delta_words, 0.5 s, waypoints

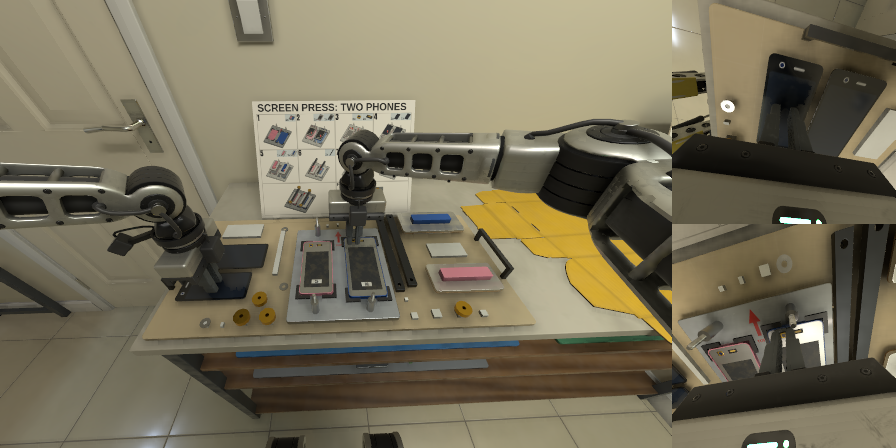R 41 371 369, 0 100 0, 100 0 3, 7. L -243 380 255, 0 100 0, -4 0 100, 12. Base. Camera 1229, 0 66 75, 100 0 0

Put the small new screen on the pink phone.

R down 1 open 1 L right 1 up 12 near 8 tipaway 0 open 40 B500500500
